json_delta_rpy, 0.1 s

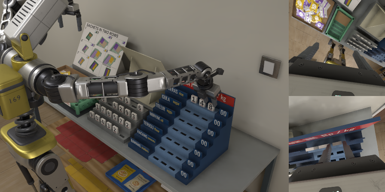R 607 -531 247, 41 0 -91, 1 -100 0, 37. L 403 221 469, 0 0 -100, 30 -95 0, 110. Base. Camera -445 -1208 1043, 59 61 -53, 71 -70 -2

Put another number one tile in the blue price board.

{"right": {"position": {"x": -7.0, "y": 10.7, "z": 6.9}}}
